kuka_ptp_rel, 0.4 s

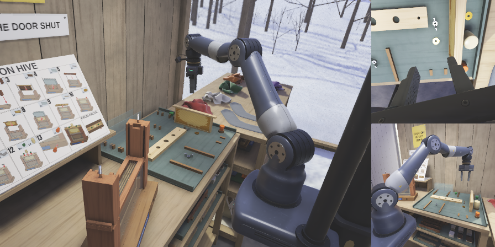R joints 33 53 35 -4 96 -47, 551 -339 249, -10 -2 -99, 23 -97 0, 44. Torso joints 556. Base. Camera 80 783 639, 36 -83 -43, -89 -44 9

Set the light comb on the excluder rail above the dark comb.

PTP_REL {A1 5.39, A2 7.50, A3 -8.94, A4 3.54, A5 -2.46, A6 6.31}
